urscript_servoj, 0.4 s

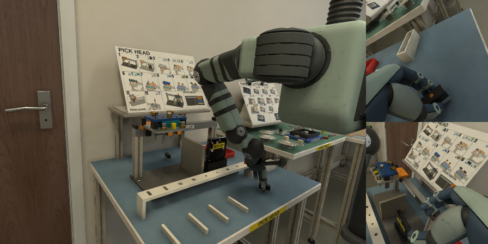R joints 141 73 63 129 45 -28 -31, 378 -148 398, -29 50 -82, 87 50 -1, 35, tips 12 15 104, 20 63 105, 5 64 105, -9 34 55. L joints 90 -10 20 121 -22 47 -58, 223 -55 20, -21 -14 -97, -57 82 0, 15, tips 13 -24 105, 20 -52 106, 5 -52 105, -8 -34 55. Torso joints 780. Base. Camera -170 629 401, 79 -58 -21, -58 -81 5
servoj([2.4543, 1.2753, 1.1070, 2.2549, 0.7810, -0.4898, -0.5474]) # right
rq_move(143) # right
set_thumb([0.012, 0.015, 0.104]) # right
set_index([0.020, 0.063, 0.105]) # right
set_middle([0.005, 0.064, 0.105]) # right
set_ring([-0.009, 0.034, 0.055]) # right
servoj([1.5626, -0.1807, 0.3561, 2.1172, -0.3866, 0.8135, -1.0064]) # left
rq_move(207) # left
set_thumb([0.013, -0.024, 0.105]) # left
set_index([0.020, -0.052, 0.106]) # left
set_middle([0.005, -0.052, 0.105]) # left
set_ring([-0.008, -0.034, 0.055]) # left
set_torso([0.780])
set_base([0.000, 0.000, 0.0000])

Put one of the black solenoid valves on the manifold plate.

set_thumb([0.013, 0.015, 0.104]) # right
set_ring([-0.009, 0.034, 0.054]) # right
servoj([1.5675, -0.1766, 0.3533, 2.1256, -0.3926, 0.8142, -1.0127]) # left
rq_move(255) # left
set_thumb([0.014, -0.042, 0.099]) # left
set_index([0.019, -0.043, 0.103]) # left
set_middle([0.005, -0.047, 0.102]) # left
set_ring([-0.008, -0.034, 0.052]) # left
set_base([0.000, 0.000, -0.0001])
